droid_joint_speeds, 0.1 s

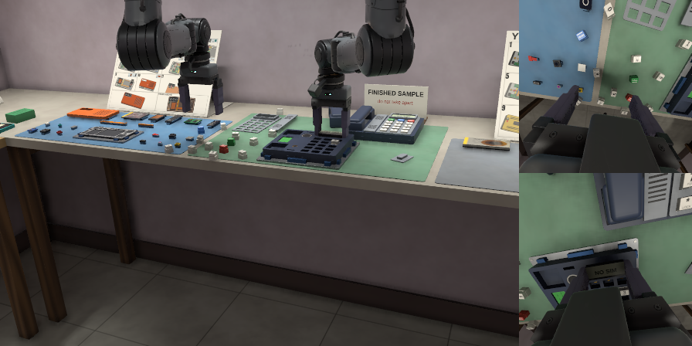R joints -2 3 -31 88 -15 -84 46, 350 -46 39, 0 0 -100, 0 -100 0, 65. L joints -25 -8 16 118 -14 -91 -4, 271 301 101, 0 0 -100, 0 -100 0, 94. Torso joints 576. Base. Camera -986 -480 494, 83 41 -38, 42 -91 -6

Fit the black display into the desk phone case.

[0.00, 0.00, 0.00, 0.00, 0.00, 0.00, 0.00, 0.15, 0.00, 0.00, 0.00, 0.00, 0.00, 0.00, 0.00, 0.00, 0.000, 0.000, 0.000, 0.00]
